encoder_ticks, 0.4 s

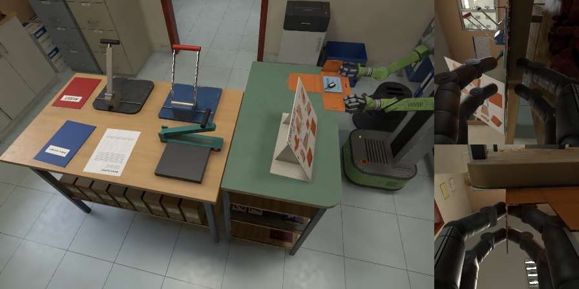R joints -25 -30 21 74 -127 -44 65, 495 -115 34, 100 2 7, -2 100 0, 0, tips 18 -5 145, 18 6 145, -18 6 146, -18 -5 146. L joints -19 -22 -1 86 -121 -44 151, 476 179 1, 99 13 1, 1 0 -100, 21, tips 18 18 147, 18 -19 147, -18 -19 147, -18 18 146. Torso joints 771. Base. Camera 907 1388 1075, 18 -58 -79, -97 -22 -6
1762,1703,2283,2890,602,1545,2784,0,18,-5,145,18,6,145,-18,6,146,-18,-5,146,1828,1794,2034,3025,667,1543,3766,21,18,18,147,18,-19,147,-18,-19,147,-18,18,146,771,0,0,2048

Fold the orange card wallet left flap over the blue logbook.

1762,1703,2284,2890,602,1547,2782,0,18,21,127,18,-33,115,-18,-35,114,-18,36,114,1849,1805,2039,3021,651,1575,3755,21,18,18,147,18,-19,147,-18,-19,147,-18,19,147,771,0,0,2048
